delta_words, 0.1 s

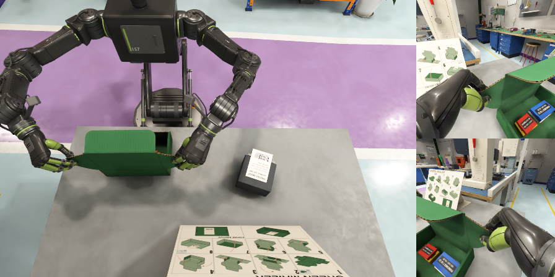R -417 682 273, 62 78 -4, 17 -18 -97, 0, tips 15 38 123, 18 51 125, 4 49 124, -12 47 122, -28 49 110. L -93 682 282, -61 79 -5, 13 17 98, 0, tips 15 -40 123, 19 -53 126, 4 -51 124, -13 -48 122, -28 -50 109. Base. Camera 1657, 1 89 46, 100 -2 0

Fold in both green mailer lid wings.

R right 1 up 1 away 11 tipaway 3 cw 7 tipright 4t503522490i501483492m501494497r500500500l500500500 L left 2 away 11 tipaway 2 ccw 7 tipleft 3t503477489i500519492m501507497r500500500l500501500 B500500500
